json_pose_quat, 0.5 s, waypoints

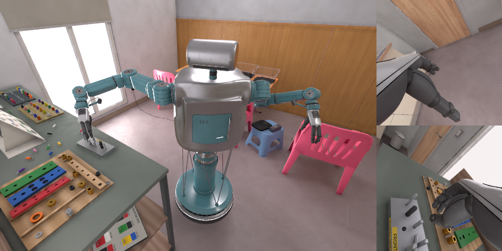R 161 -631 108, 23 7 -97, 93 27 24, 14, tips 15 32 124, 24 61 126, 7 61 126. L 145 541 50, 0 0 -100, -100 0 0, 96, tips 15 12 123, 21 -106 124, 4 -106 125. Base. Camera 951 -137 676, -83 2 -56, 3 100 -1
{"right": {"position": [0.161, -0.631, 0.108], "rotation": [0.071, 0.597, 0.793, 0.096], "gripper": 0.014, "thumb": [0.015, 0.032, 0.124], "index": [0.024, 0.061, 0.126], "middle": [0.007, 0.061, 0.126]}, "left": {"position": [0.145, 0.541, 0.050], "rotation": [0.000, 0.707, -0.707, 0.000], "gripper": 0.096, "thumb": [0.015, 0.012, 0.123], "index": [0.021, -0.106, 0.124], "middle": [0.004, -0.106, 0.125]}, "base": [0.000, 0.000, 0.000]}

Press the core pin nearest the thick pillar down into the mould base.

{"right": {"position": [0.163, -0.631, 0.106], "rotation": [0.075, 0.600, 0.790, 0.099], "gripper": 0.018, "thumb": [0.042, 0.045, 0.121], "index": [0.026, 0.082, 0.128], "middle": [0.007, 0.076, 0.130]}, "left": {"position": [0.145, 0.540, 0.051]}}
